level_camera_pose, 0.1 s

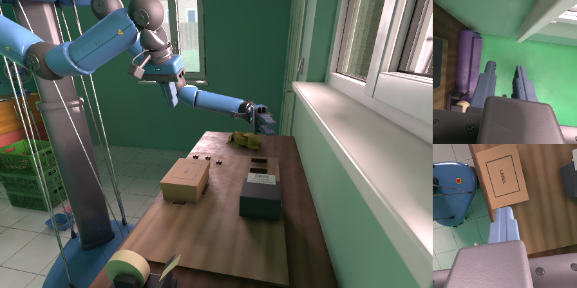R -125 132 638, 10 93 36, 96 1 -29, 0. L 175 240 716, 22 3 -97, -5 -100 -5, 25. Base. Camera 1282, 0 38 92, 100 1 0
R469533410510593536596501471000 L544560429522503403495400495025 B500500500

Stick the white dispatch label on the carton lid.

R469539410510593536596501471000 L544566429
